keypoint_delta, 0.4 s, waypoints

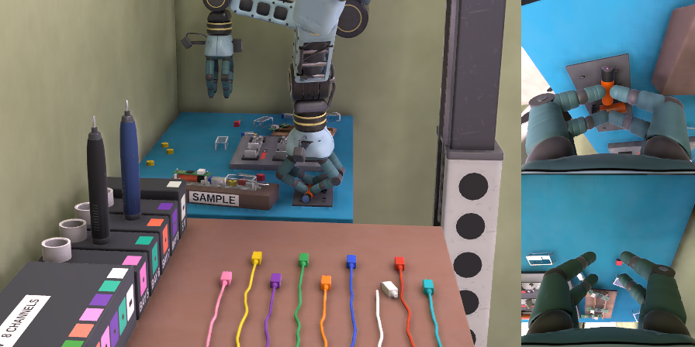R -97 429 2046, 0 100 1, 9 -1 100, 31, tips 18 -24 131, 19 24 131, -19 24 131, -19 -23 131. L 93 517 1531, 4 99 13, -96 0 30, 4, tips 19 9 109, 19 -11 109, -19 -6 108, -19 7 108. Base. Camera 526, 0 30 95, 100 0 0

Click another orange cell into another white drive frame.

R500500500501500504500500495i500500500m500500499r500500500 L496460509509500500499500499t500497498i500505497m500502498r500498498
